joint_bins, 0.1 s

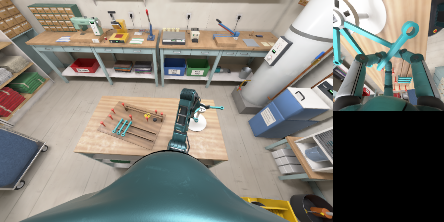R joints 12 26 106 -19 -96 -151, 531 -122 1059, 5 5 -100, -68 74 1, 21, tips 0 -14 152, 19 11 153, -19 11 153. Torso joints 798. Base. Head 3 55. Camera 102 4 1682, 58 3 -82, 5 -100 0

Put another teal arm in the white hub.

140 138 118 136 130 118 11 128 128 128 128 128 128 128 128 128 128 128 128 128 128 128
